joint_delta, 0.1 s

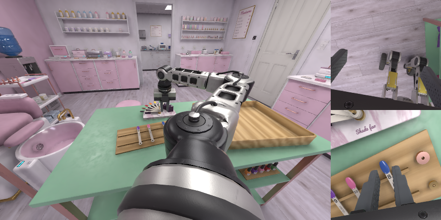R joints 85 119 -82 103 87 -89 56, 201 -612 109, 3 -11 -99, -95 -31 0, 20. L joints 147 38 -126 79 -50 103 -149, 440 261 354, 0 0 -100, 0 -100 0, 110. Torso joints 274. Base. Head -76 31. Camera 62 -87 431, 21 -83 -52, -97 -25 0

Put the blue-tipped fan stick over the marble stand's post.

R517578458640496528472500 B500500500 E501500
